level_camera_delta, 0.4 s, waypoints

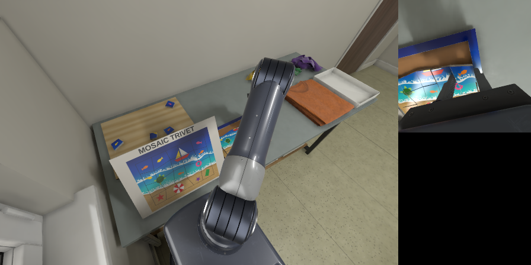R 288 745 626, 0 100 0, 84 0 55, 46. Base. Head -29 53. Camera 1590, 0 80 60, 100 0 0

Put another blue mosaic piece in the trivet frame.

R500506497500500500494 B500501500
